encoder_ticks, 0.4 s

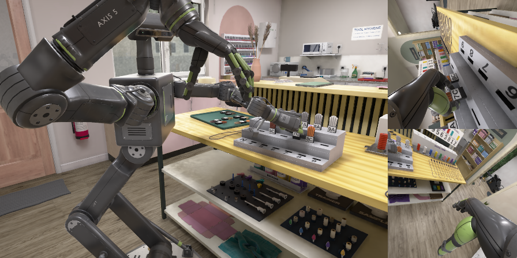R joints 54 109 -8 114 111 -92 20, 290 -424 351, 0 0 -100, 100 0 0, 96, tips 15 -12 123, 21 106 124, 4 106 125, -13 107 122, -28 104 102. L joints 83 27 -93 97 18 -77 21, 627 124 105, 55 64 -54, -76 66 0, 15, tips 15 -25 124, 15 -67 125, 7 -45 62, -10 -43 56, -22 -42 51. Torso joints 391. Base. Camera 297 -912 421, -10 95 -28, 99 10 -2
2666,3287,1962,3342,3309,1000,2276,96,15,-12,123,21,106,124,4,106,125,-13,107,122,-28,104,102,2993,2354,992,3151,2257,1175,2282,15,15,-25,124,15,-67,125,7,-45,62,-10,-43,56,-22,-42,51,391,0,0,2048

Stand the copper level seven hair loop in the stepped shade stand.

2665,3287,1962,3342,3309,1000,2276,96,15,-12,123,21,106,124,4,106,125,-13,107,122,-28,104,102,2981,2352,988,3146,2244,1181,2288,0,15,-36,121,16,-56,122,7,-44,63,-10,-43,56,-22,-42,51,391,0,0,2048
